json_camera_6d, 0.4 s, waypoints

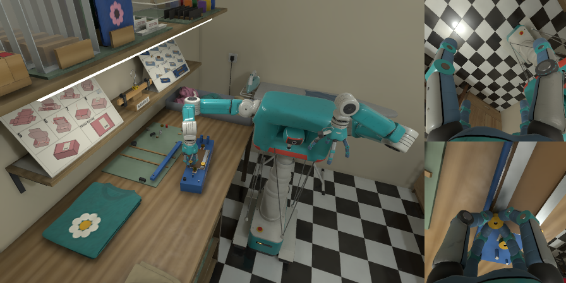R -117 108 1327, -3 81 59, 81 36 -45, 16, tips 0 -14 123, 15 0 123, 0 15 123, -14 0 122. L 479 40 1022, -4 82 58, -95 -21 23, 126, tips 0 73 123, 73 0 123, 0 -73 123, -73 0 123. Base. Camera 1773, 4 -81 -58
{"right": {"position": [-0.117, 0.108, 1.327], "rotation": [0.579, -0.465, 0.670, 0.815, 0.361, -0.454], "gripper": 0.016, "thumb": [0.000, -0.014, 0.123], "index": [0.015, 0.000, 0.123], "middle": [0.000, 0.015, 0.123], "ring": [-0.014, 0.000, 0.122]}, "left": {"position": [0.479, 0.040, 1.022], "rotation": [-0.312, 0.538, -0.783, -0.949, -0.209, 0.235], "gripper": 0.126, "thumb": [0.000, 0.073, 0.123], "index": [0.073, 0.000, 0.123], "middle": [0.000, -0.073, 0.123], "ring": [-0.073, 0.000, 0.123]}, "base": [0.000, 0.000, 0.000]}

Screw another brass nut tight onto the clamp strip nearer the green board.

{"right": {"position": [-0.117, 0.107, 1.326], "rotation": [0.928, -0.195, 0.317, 0.371, 0.551, -0.747], "gripper": 0.017, "thumb": [0.000, -0.016, 0.123], "index": [0.017, 0.000, 0.123], "middle": [0.000, 0.017, 0.123], "ring": [-0.016, 0.000, 0.123]}, "left": {"position": [0.479, 0.040, 1.022], "rotation": [-0.312, 0.539, -0.782, -0.949, -0.209, 0.235], "gripper": 0.126, "thumb": [0.000, 0.073, 0.123], "index": [0.073, 0.000, 0.123], "middle": [0.000, -0.073, 0.123], "ring": [-0.073, 0.000, 0.123]}, "base": [0.000, 0.000, 0.000]}
